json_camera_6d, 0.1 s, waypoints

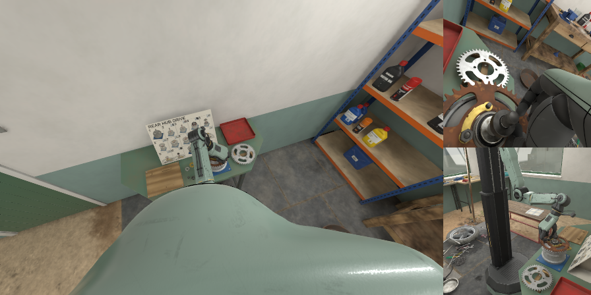R -16 67 961, -9 52 85, 99 14 1, 4, tips 23 39 129, 24 74 131, 8 52 89, -13 48 80. Base. Head -14 58. Camera 993, 0 -54 -84
{"arm": {"position": [-0.016, 0.067, 0.961], "rotation": [0.112, -0.841, 0.529, 0.990, 0.142, 0.015], "gripper": 0.004, "thumb": [0.023, 0.039, 0.129], "index": [0.024, 0.074, 0.131], "middle": [0.008, 0.052, 0.089], "ring": [-0.013, 0.048, 0.080]}, "base": [0.000, 0.000, 0.000], "head": [-0.243, 1.006]}

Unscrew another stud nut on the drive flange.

{"arm": {"position": [-0.016, 0.066, 0.962], "rotation": [0.095, -0.841, 0.532, 0.992, 0.127, 0.025], "gripper": 0.000, "thumb": [0.022, 0.044, 0.129], "index": [0.024, 0.069, 0.131], "middle": [0.008, 0.052, 0.088], "ring": [-0.013, 0.048, 0.080]}, "base": [0.000, 0.000, 0.000], "head": [-0.243, 1.006]}
